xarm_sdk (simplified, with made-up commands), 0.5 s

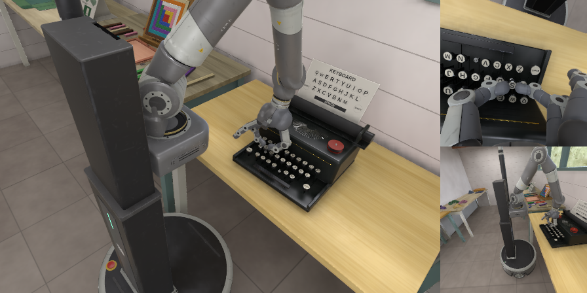R 393 -125 81, -13 2 -99, -21 98 5, 9, tips 0 -20 158, 30 111 167, 0 13 160, -30 114 166. Base. Camera -283 -576 784, 52 53 -67, 74 -67 5
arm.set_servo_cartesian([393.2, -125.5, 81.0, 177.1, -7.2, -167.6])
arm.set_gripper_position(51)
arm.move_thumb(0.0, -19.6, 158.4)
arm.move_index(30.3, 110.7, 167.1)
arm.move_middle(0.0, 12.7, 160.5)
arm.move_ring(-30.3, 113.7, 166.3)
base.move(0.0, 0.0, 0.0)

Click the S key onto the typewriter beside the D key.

arm.set_servo_cartesian([393.5, -125.3, 74.2, 176.9, -7.1, -167.0])
arm.set_gripper_position(0)
arm.move_thumb(0.0, -16.9, 157.2)
arm.move_index(30.3, 110.4, 167.3)
arm.move_middle(0.0, 8.7, 158.5)
arm.move_ring(-30.3, 116.3, 164.2)
